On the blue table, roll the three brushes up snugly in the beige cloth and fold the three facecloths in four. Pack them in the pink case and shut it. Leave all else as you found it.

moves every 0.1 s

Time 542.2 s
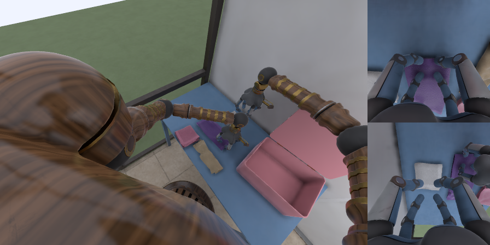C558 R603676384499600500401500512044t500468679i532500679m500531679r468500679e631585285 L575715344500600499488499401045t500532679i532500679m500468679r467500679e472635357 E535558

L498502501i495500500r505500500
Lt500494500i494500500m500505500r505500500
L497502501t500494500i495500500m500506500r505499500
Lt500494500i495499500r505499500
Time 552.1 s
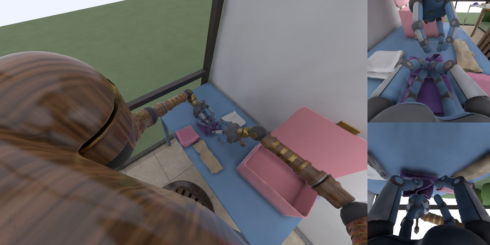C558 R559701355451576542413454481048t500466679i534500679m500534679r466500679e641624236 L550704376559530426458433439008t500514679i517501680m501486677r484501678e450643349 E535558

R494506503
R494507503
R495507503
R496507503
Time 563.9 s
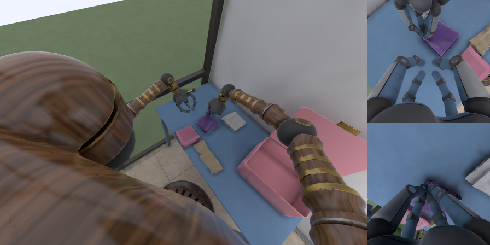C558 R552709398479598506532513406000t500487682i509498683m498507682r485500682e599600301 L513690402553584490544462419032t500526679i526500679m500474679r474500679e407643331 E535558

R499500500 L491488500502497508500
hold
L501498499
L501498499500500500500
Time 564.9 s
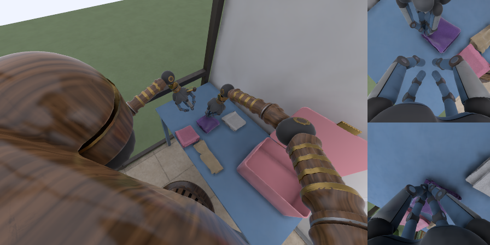C558 R552709398481598506532513406000t500487682i509498683m498507682r485500682e598599301 L512688402550586491548464420032t500526679i526500679m500474679r474500679e406641332 E535558

R500498497
hold
hold
hold
R500498500t500513493i484502492m502489495r517500491
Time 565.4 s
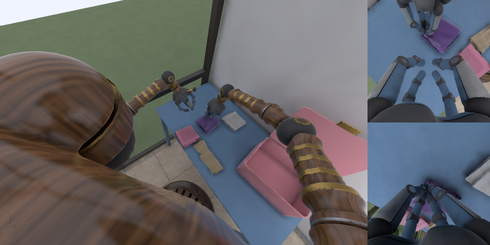C558 R552709398481598506532513406000t500487682i509498683m498507682r485500682e598599301 L512688402550586491548464420032t500526679i526500679m500474679r474500679e406641332 E535558

R499498501t500502497i497502496m502498496r507500494
R499498501t500492499i510502496m502511499r493500498
R499497501t500489498i515501498m502515496r489499499
R499497501t500488499i513501498m502514497r491499498
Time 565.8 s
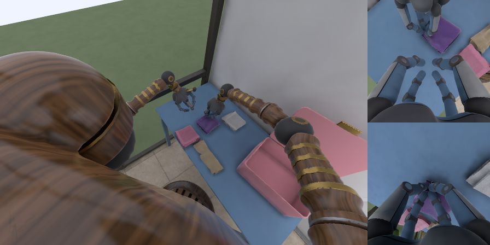C558 R551709399481598506532513406010t500483680i513500680m499512681r483500680e596600302 L512688402550586491548464420032t500526679i526500679m500474679r474500679e406641332 E535558

R499498501t500495499i508500499m501510499r495500499
R499498501t500499499
R499498501
R500497500t500501500
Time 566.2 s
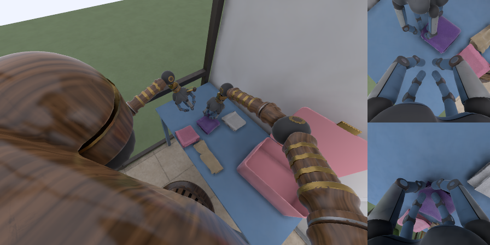C558 R551709400480598506532513406029t500476679i523500679m500524679r476500679e594600303 L512688402550586491548464420032t500526679i526500679m500474679r474500679e405641332 E535558

R501497499
hold
hold
R497494506t500497500i503500500m500503500r498500500
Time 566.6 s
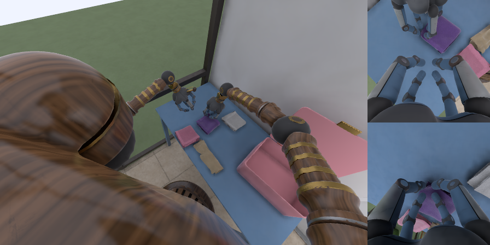C558 R551709400480598506532513406029t500476679i524500679m500524679r476500679e594600303 L512688402550586491548464420032t500526679i526500679m500474679r474500679e405641332 E535558

R495490513t500492500i509500500m500508500r492500500
R494482510t500487500i514500500m500513500r487500500
R497477503501501500500t500484500i517500500m500516500r483500500
R501475493500506499500t500483500i518500500m500518500r482500500
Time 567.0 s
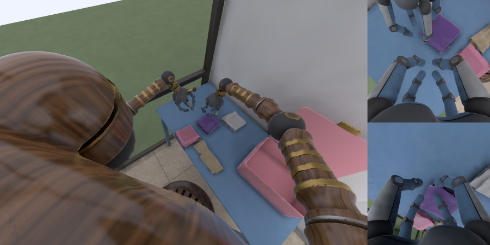C559 R549704405480598506532513406049t500465679i534500678m500534679r466500678e591596305 L512688402550586491548464420032t500526679i526500679m500474679r474500679e406640332 E535558

R502478484498511499500m500514500r486500500
R502480480497513499500m500508500
R502480481497514499500t500498500
R502480481497514499500
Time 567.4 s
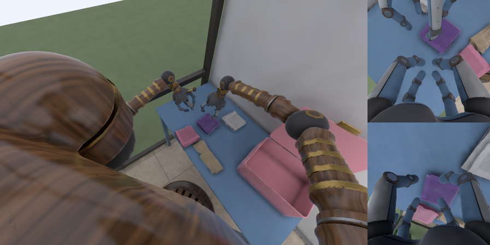C558 R550694398484598507514509401079t500451679i549500679m500549679r450500678e603590302 L512688402550586491548464420032t500526679i526500679m500474679r474500679e405641332 E535558

R502480481497514499500
R501481480496514499500
R502482481497513499500
R502488488498508500500
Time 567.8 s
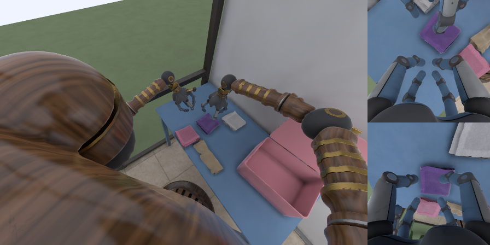C558 R551687390487599507492506400079t500451679i549500679m500549679r450500678e611584299 L512688402550586491548464420032t500526679i526500679m500474679r474500679e405641332 E535558

hold
hold
hold
hold
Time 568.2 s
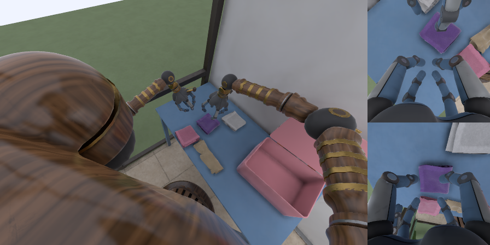C558 R551686389487599506490505401079t500451679i549500679m500549679r450500678e612584299 L512688402550586491548464420032t500526679i526500679m500474679r474500679e405641332 E535558

L496498489502507501500t500503500i503500500m500497500r497500500
L491498479504515501500t500509500i509500500m500491500r492500500
L488497476505517501500t500514500i514500500m500486500r487500500
L488497476505517501500t500516500i517500500m500483500r483500500
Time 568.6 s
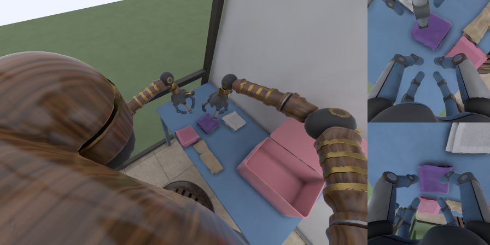C558 R551686389487599506490504401079t500451679i549500679m500549679r450500678e612584299 L508688395547587488533470411049t500535679i533500678m500467678r467500679e402640330 E535558

L489498476504517501500t500517500i518500500m500482500r482500500e489493498
L490498476504517501500t500517500i518500500m500482500r481500500e489492500
L494498475504517501500t500517500i518500500m500482500r482500500
L499498473504517501500t500517500i518500500m500482500r482500500
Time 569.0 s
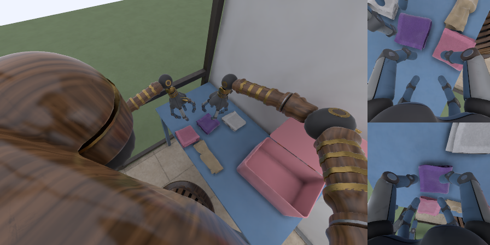C558 R551686389487599506490504401079t500451679i549500679m500549679r450500678e612584299 L504688386543589483512476404087t500554679i553500679m500447679r447500679e397637328 E535558

L502498473504517501500t500515500i516500500m500484500r484500500
L504498472504517502500t500509500m500489500
L504498471504517502500
L504498472504517501500
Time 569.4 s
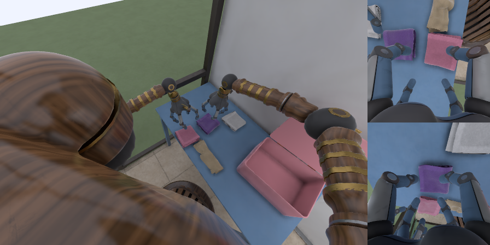C558 R551686389487599506490504401079t500451679i549500679m500549679r450500678e612584299 L505688373535591479484484403123t500571679i571500679m500429679r429500679e395635329 E535558

L504498472504517501500
L505498472504517501500
L507498474505516501500e501494510
L509499475505516501500
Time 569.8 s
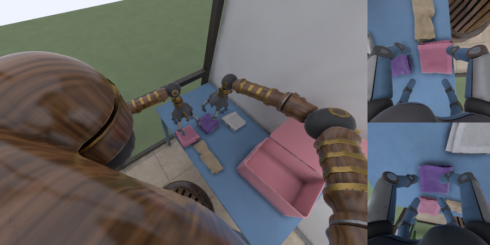C558 R551686389487599506490504401079t500451679i549500679m500549679r450500678e612584299 L507688361528593478460491409123t500571679i571500679m500429679r429500679e394633331 E535558

L511499475504517501500
L512499476504517501500
L512499476504517501500
L512499476504517501500
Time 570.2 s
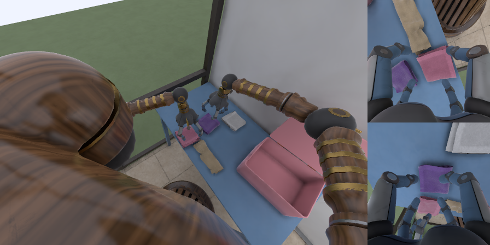C558 R551686390487599506490504401079t500451679i549500679m500549679r450500678e612584299 L511689351521595478438495422123t500571679i571500679m500429679r429500679e397631338 E535558

L512499476505517501500
L513499476505516501500
L513500477504516501500
L513500478504517501500
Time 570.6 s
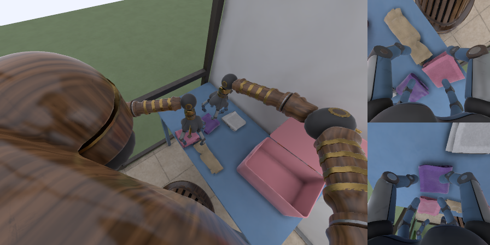C558 R551686390487599506490504401079t500451679i549500679m500549679r450500678e612584300 L517689341514597480420499440123t500571679i571500679m500429679r429500679e404629345 E535558

L515501480505517501500
L517501481505517501500
L517501482504517500500
L517502482504516500500
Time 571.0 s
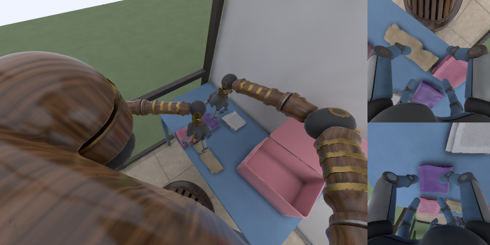C558 R551686389487599506490504401079t500451679i549500679m500549679r450500678e612584299 L523691333508598484407502464123t500571679i571500679m500429679r429500679e414628353 E535558

L516502483505516501500
L516502482505517501500
L517502482505517501500
L517502482505516501500
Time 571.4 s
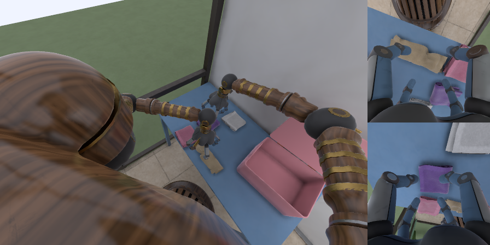C558 R551686389487599506490504401079t500451679i549500679m500549679r450500678e611584300 L529692327504599490401502486123t500571679i571500679m500429679r429500679e428627360 E535558

L517501482505516500500
L516501482504517500500
L516502482504517501500
L515502484505515501500
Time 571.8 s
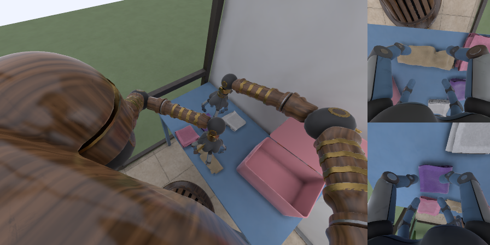C558 R551686390487599506490504401079t500451679i549500679m500549679r450500678e611584300 L537694319500600497401501515123t500571679i571500679m500429679r429500679e443626364 E535558

L510500489503509500500
hold
hold
L499499499500500500500
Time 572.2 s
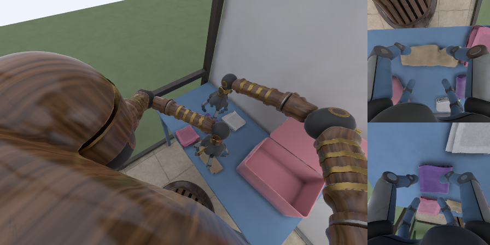C558 R550686390487599506490504401079t500451679i549500679m500549679r450500678e611584300 L539694316500600500403500523123t500571679i571500679m500429679r429500679e448626365 E535558

L500501499t500503500i503500500m500497500r497500500
L501510499t500508500i509500500m500492500r492500500
L501519499i508500500
L500524498t500505500
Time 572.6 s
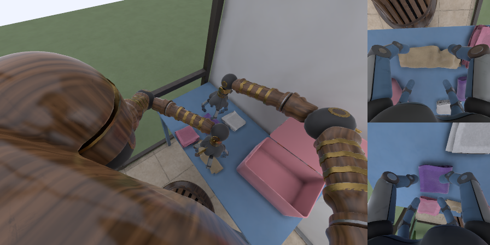C558 R551686390487599506490504401079t500451679i549500679m500549679r450500678e611584300 L540699317500600499403500523136t500578679i578500679m500422679r422500679e448627364 E535558

L499524498
L499522499
L500519499
L500515498
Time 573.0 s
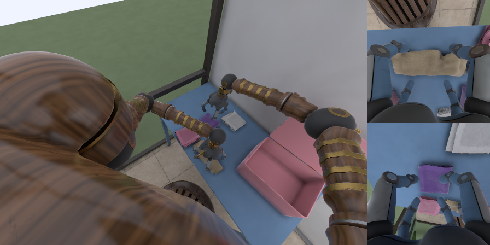C558 R551686390487599506490504401079t500451679i549500679m500549679r450500678e611584300 L539709317500600499403500523139t500580679i579500679m500421679r421500679e447630362 E535558

L500512499
L500511499
L500510499
L500505499
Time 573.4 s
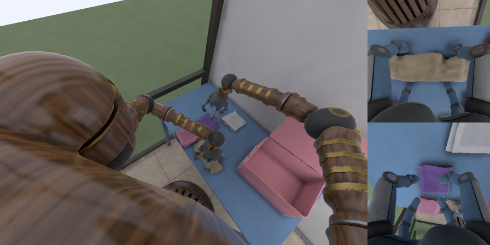C558 R551686390487599506490504401079t500451679i549500679m500549679r450500678e611584300 L539716316500600499403500523139t500580679i579500679m500421679r421500679e447631361 E535558

hold
hold
Lt500494500i495500500m500506500r506500500
hold
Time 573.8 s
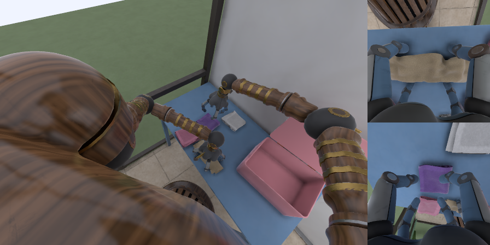C558 R551686390487599506490504401079t500451679i549500679m500549679r450500678e611584300 L539716317500600500403500523134t500576679i578500679m500423679r423500678e446631361 E535558

Li495500500
Lt500496500i495500500m500505500r505500500
Lt500496500i495500500m500505500r506500500
Lt500496500i495500500m500505500
Lt500495500i495500500m500505500r505500500
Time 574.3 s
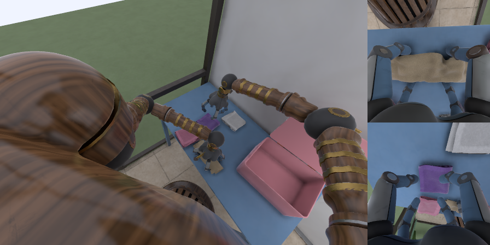C558 R551686390487599506490504401079t500451679i549500679m500549679r450500678e611584300 L539716317500600500403500523122t500570679i571500679m500429678r428500678e446631361 E535558

Lt500495500i495500500m500505500r505500500
Lt500495500i495500500m500505500r505500500
Lt500495500i495500500m500505500r505500500
Lt500495500i495500500m500505500r505500500
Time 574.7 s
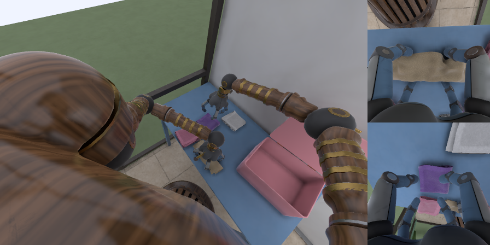C558 R551686390487599506490504401079t500451679i549500679m500549679r450500678e611584300 L539716317500600500403500523111t500564679i566500679m500433678r433500678e446631361 E535558

Lt500495500i495500500m500505500r505500500
Lt500495500i495500500m500505500r505500500
Lt500495500i495500500m500505500
Lt500495500i495500500m500505500r505500500
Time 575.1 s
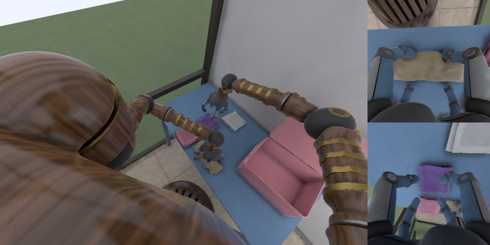C558 R551686390487599506490504401079t500451679i549500679m500549679r450500678e611584300 L539716317500600500403500523101t500558679i562500679m500437679r436500678e446631361 E535558

Lt500495500i495500500m500505500
Lt500495500i495500500m500505500r504500500
Lt500495500i495500500m500505500r504500500
Lt500495500i495500500m500505500r504500500
